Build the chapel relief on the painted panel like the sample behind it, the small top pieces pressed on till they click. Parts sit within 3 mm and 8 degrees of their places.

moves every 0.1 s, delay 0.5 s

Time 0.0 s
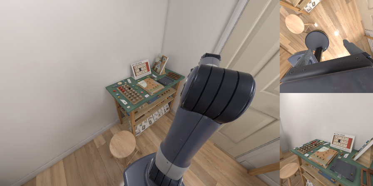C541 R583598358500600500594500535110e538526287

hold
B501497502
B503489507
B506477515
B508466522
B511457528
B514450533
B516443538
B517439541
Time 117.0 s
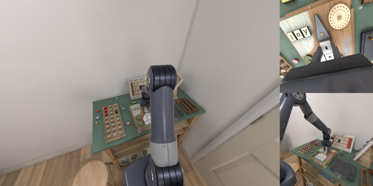C541 R516661384500600498594500535035e523542326

hold
hold
R500500499500500500510
R500500499500500500507
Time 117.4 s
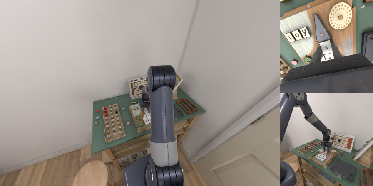C541 R516663384500600498594500535035e522543327

hold
hold
R501498500
R501490500
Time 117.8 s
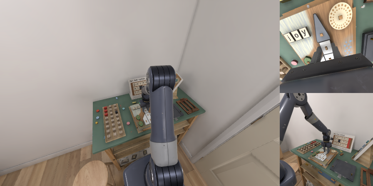C541 R516664384500600498594500535035e523543327

R501483501500499500500
R503484508500495500500
R505488516500490500500
R507494523500485501500
R509498527501483501500
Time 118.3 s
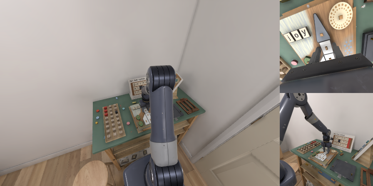C541 R516664384500600498594500535042e522543327

R510499529501482500500
R509499528500482500500
R509499529500482500500
R509500529501482500500
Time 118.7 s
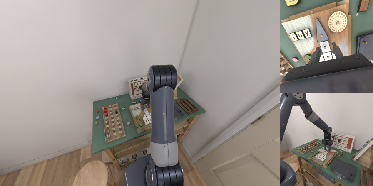C541 R517657388501600498591500542042e523542326

R509500528501482500500
R509499528501482500500
R509499529501482500500
R509500528501482500500
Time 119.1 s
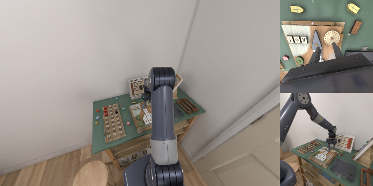C541 R521657400500600498576501565042e525548333

R509501525500482501500
R508502523500482501500
R506505521501483500500
R505509519501486500500
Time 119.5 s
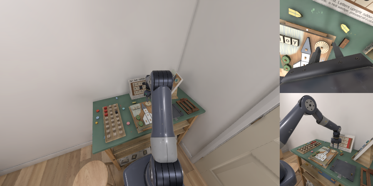C541 R525657413500600499555501583042e527555340

R505517516501491500500
R505522512
R503514506
hold
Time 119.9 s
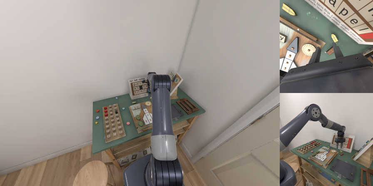C541 R528658425500600499530501595042e529565348

R500499499
hold
R500500499500499500486
R498504499500494500500
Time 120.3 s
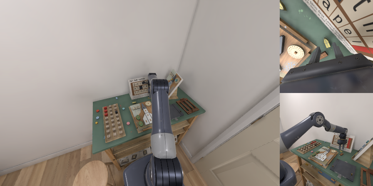C541 R530665433500600500516500599042e530575353

R497508498500490500500
R498511498500493500500
R500511499
R500507499
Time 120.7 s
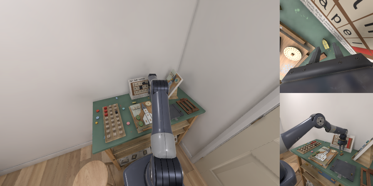C541 R531666433500600500516500599042e530576354

R500501499
hold
hold
R500499499500500500472
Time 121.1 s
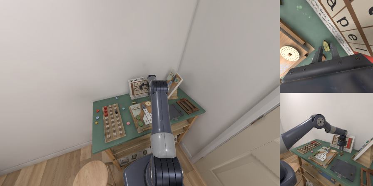C541 R530669433500600500506500600028e530577355

hold
hold
hold
R501498499
R501490499
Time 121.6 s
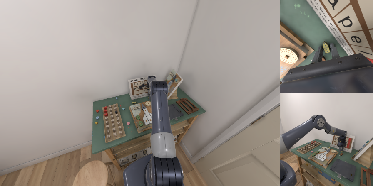C541 R530671433500600500506500600028e530578355

R500480498
R498472490
R497470481500502500500
R496477475500509500500
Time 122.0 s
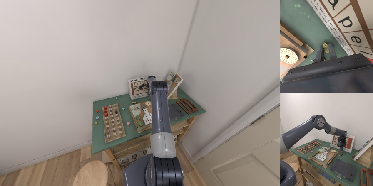C541 R530671433500600500506500600017e530578355

R495488472500515500500
R494494468499517500500
R494496464499518500500
R493498460500518500500
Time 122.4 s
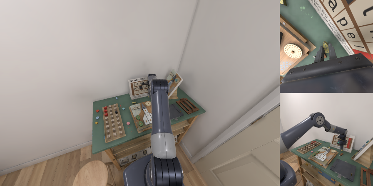C541 R529664431500600500506500600017e529573352

R493499458500517500500
R493499457500518500500
R494499458500518500500
R493499458499518500500
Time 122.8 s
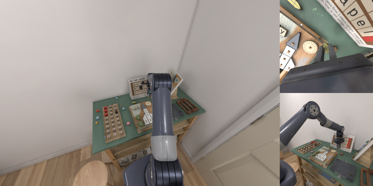C541 R527657419500600500525500597017e528559344

R493500459499518500500
R493500459500518500500
R494499459500517501500
R493499458500517501500
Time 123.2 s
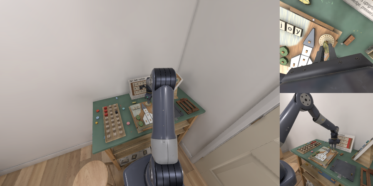C541 R524657402500600501551499586017e527548333

R493500459499518500500
R494501463499518500500
R495502467500517500500
R495505471500512500500
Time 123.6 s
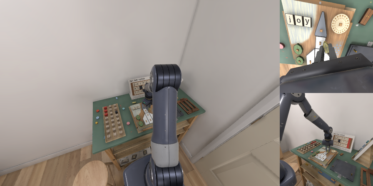C541 R521657384500600501573499569017e525539322

R496508476500507500500
R498505487
R500501495499501501500
hold
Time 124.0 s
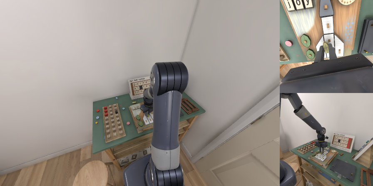C541 R518657366500600500588500547017e524533312

R501500500500500500500
hold
R500500500
hold
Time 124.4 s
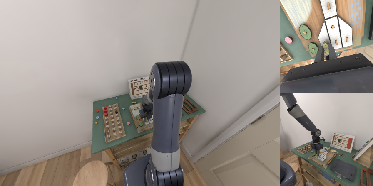C541 R516659357500600501594499535017e523532308

hold
R500500500
hold
hold
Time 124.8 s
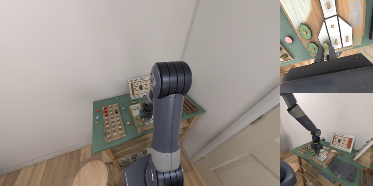C541 R516660356500600500594500535017e524532308

hold
R500502500
R500504500500501500500
R500504500
R500503500
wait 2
R500500500
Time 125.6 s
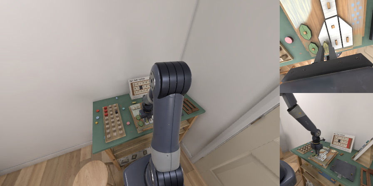C541 R516660357500600500594500535017e523532309

R500499500
R500500500
R501503500
hold
hold
R500501500
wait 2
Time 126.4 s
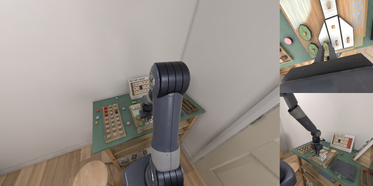C541 R516661357500600500594500534017e523532309

R500502500
R500505500
R500508500
R500510500
R500510500
R500509500
R500504500
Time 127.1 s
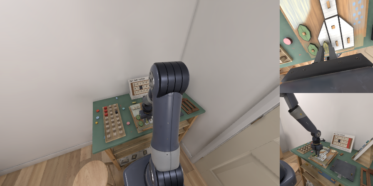C541 R516662357500600500594500534017e523533310

R500499500
R500498500
hold
hold
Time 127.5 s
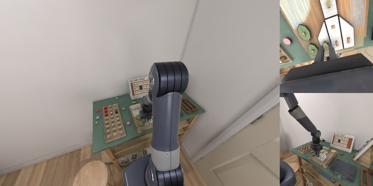C540 R516662357500600500594500534017e523533311

R500498500500500500511
hold
hold
hold
R501495499
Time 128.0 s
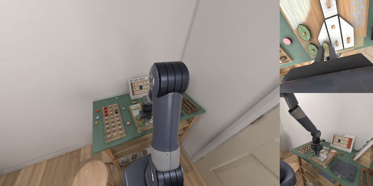C541 R516662357500600500594500534017e523533310

R501486499
R498484504500503500500
R494489512500508500500
R492495518500513500500
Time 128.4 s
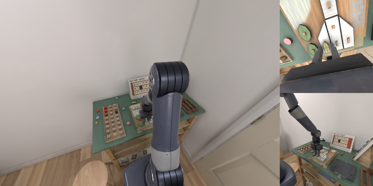C541 R516662357500600500594500534028e523533310

R491498521500516500500
R490499521500517500500
R489499522501518500500
R490500523501518500500
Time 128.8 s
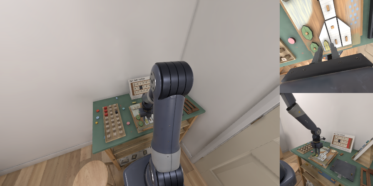C540 R515657358500600500595500531028e523531307

R490500523500518500500
R489500523500518501500
R489500523500518501500
R490499522500518500500
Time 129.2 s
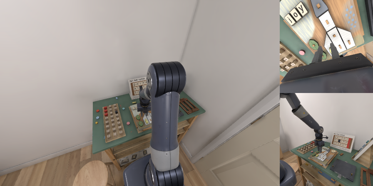C541 R511656367500600500600500507028e522533311

R490499523501518500500
R489499523501518500500
R489500522500517500500
R489500523500517500500
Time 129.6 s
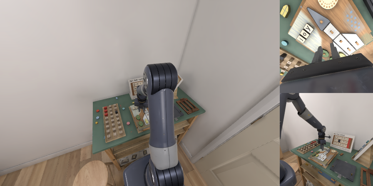C541 R506656378500600500598500479028e519537318

R490499522500518500500
R490499522501518500500
R490500523501518500500
R490500523500518500500
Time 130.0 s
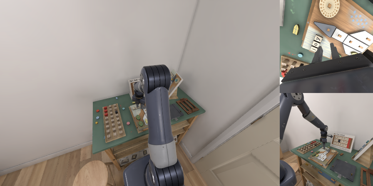C541 R501656388500600500588500452028e517541324

R490500522500518501500
R490501520501518501500
R492502517501517500500
R493505516500516500500
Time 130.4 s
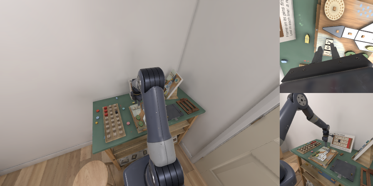C541 R497656398501600500572500430028e514547330

R493508516500515500500
R493514514501511500500
R495522511
R497521507
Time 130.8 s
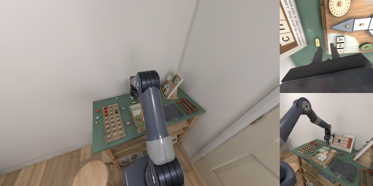C541 R492656408500600500550500413028e512553337

R499510503500500500500
hold
R501498499
hold
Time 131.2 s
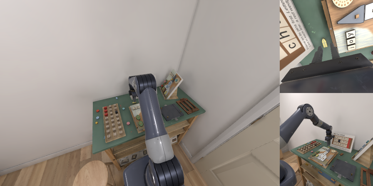C541 R489662414500600500532500405028e509561342

R501502499500501500500
R501508499500503500500
R501511499
R501511499
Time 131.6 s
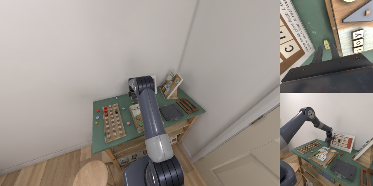C541 R488666416500600500532500405028e508565345

R501508499500501500500
hold
hold
hold
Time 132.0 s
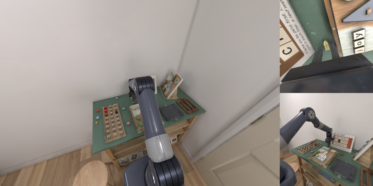C541 R488668416500600500530500405028e508566345

hold
hold
R501498499
hold
R501499499
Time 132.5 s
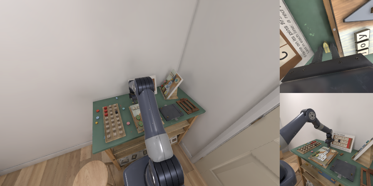C541 R489671416500600500529500404028e508567347

hold
hold
R501499499500500500472
hold
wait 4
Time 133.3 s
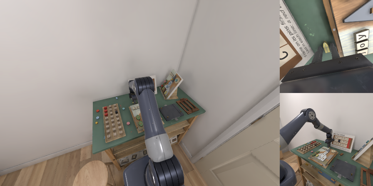C541 R489671415500600500529500404028e508567346

R500495499
R500486499
R503476496
R509468489500499501500
R513470485500494501500
R513481485500488500500
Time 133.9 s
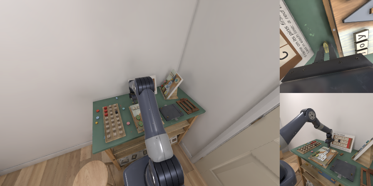C541 R489671415501600500529500404017e508567346

R512492486500483499500
R513495485500482500500
R515496482499482500500
R516497481499482500500
